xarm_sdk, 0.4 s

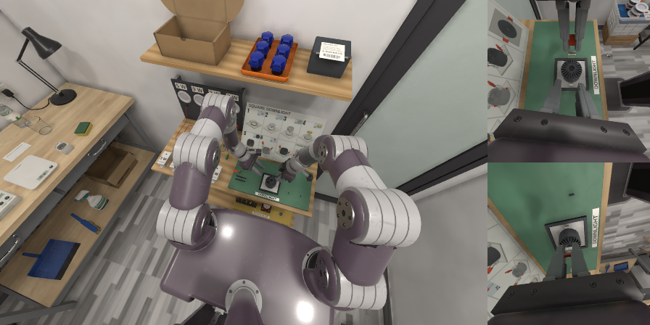R 435 -31 961, -2 28 -96, -100 0 2, 15. L 441 75 968, 1 -65 -76, -98 13 -12, 30. Base. Camera 8 21 1763, 49 16 -86, 31 -95 0
right.set_servo_cartesian([435.0, -30.7, 961.1, 179.1, 16.2, -90.1])
right.set_gripper_position(138)
left.set_servo_cartesian([441.2, 75.2, 968.5, -170.8, -39.5, -103.5])
left.set_gripper_position(268)
base.move(0.0, 0.0, 0.0)

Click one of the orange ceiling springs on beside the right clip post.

right.set_servo_cartesian([434.8, -42.3, 930.0, 180.0, 0.3, -90.0])
right.set_gripper_position(2)
left.set_servo_cartesian([445.5, 122.3, 962.3, -162.3, -15.8, -139.1])
left.set_gripper_position(230)
